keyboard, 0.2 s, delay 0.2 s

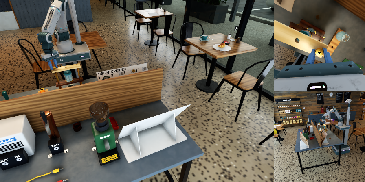R -625 635 1198, 0 100 0, -59 0 -81, 28. Base. Camera 949, 0 58 81, 100 1 0

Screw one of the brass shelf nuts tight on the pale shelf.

> k1 e23 x27
